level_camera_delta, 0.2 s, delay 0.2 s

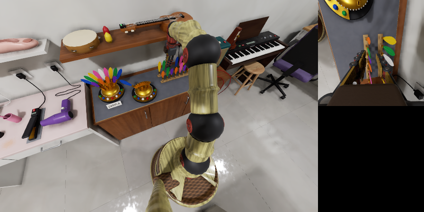R 74 582 764, -6 98 18, -37 -19 91, 30. Base. Camera 809, 0 86 51, 100 0 0

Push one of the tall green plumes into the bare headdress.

R509533513500500502500 B500500500
